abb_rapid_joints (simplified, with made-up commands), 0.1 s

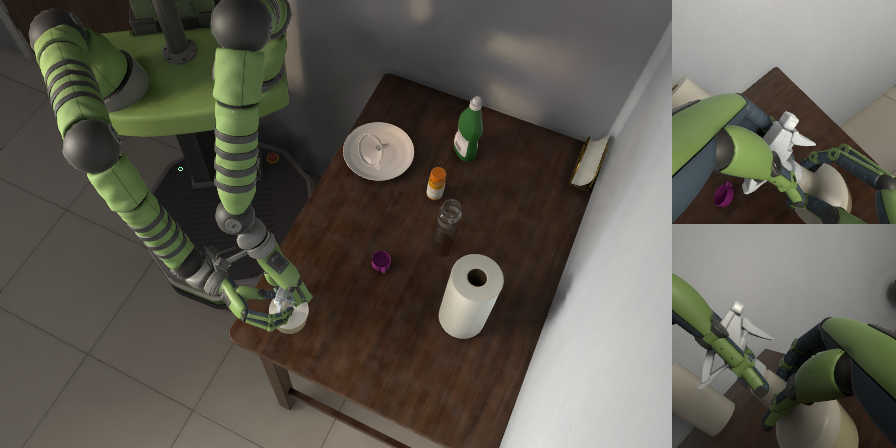R joints -21 82 -9 93 -31 -64 75, 640 202 108, 3 96 -27, 100 -2 6, 36, tips 16 14 147, 22 64 145, 7 65 144. L joints -23 49 -18 110 94 -38 -45, 643 206 154, 1 2 -100, -68 -74 -2, 30, tips 15 -15 147, 20 -60 144, 5 -59 144. Torso joints 552. Camera 1227 278 1487, -49 4 -87, 13 99 -3
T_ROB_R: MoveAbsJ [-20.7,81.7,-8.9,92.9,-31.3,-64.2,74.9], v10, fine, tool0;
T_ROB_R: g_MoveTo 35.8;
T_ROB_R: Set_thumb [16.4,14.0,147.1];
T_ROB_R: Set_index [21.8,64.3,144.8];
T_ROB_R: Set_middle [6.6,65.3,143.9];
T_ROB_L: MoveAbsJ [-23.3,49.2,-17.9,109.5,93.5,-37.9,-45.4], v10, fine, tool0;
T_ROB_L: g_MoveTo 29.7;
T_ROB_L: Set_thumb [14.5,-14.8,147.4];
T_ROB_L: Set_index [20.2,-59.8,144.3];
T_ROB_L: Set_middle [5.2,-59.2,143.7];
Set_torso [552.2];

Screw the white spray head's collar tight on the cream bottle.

T_ROB_R: MoveAbsJ [-20.6,81.7,-8.9,92.9,-31.5,-63.9,75.2], v30, fine, tool0;
T_ROB_R: g_MoveTo 20.9;
T_ROB_R: Set_thumb [18.8,45.7,146.1];
T_ROB_R: Set_index [19.2,38.2,133.8];
T_ROB_R: Set_middle [6.3,54.2,140.1];
T_ROB_L: MoveAbsJ [-20.3,45.5,-19.1,115.3,64.6,-25.5,-41.4], v300, fine, tool0;
T_ROB_L: g_MoveTo 14.6;
T_ROB_L: Set_thumb [15.4,-46.5,146.5];
T_ROB_L: Set_index [18.7,-33.2,132.6];
T_ROB_L: Set_middle [6.0,-45.3,137.3];
